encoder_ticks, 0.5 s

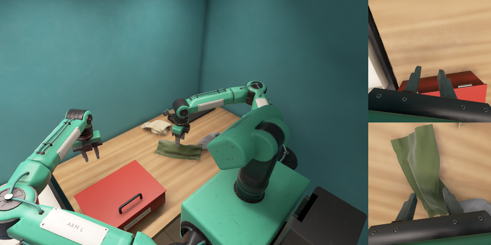R joints 104 47 -103 112 98 -84 39, 537 -208 80, 0 0 -100, 41 -91 0, 54. L joints 108 35 -103 85 105 -88 28, 663 197 143, 0 -1 -100, -34 -94 1, 35. Torso joints 550. Base. Camera -63 374 841, 56 -56 -61, -69 -72 3
3236,2581,872,3324,3158,1096,2496,54,3271,2442,876,3010,3238,1048,2371,35,550,0,0,2048

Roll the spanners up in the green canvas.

3254,2631,874,3377,3165,1081,2737,46,3267,2427,882,3006,3238,1047,2362,35,550,0,0,2048
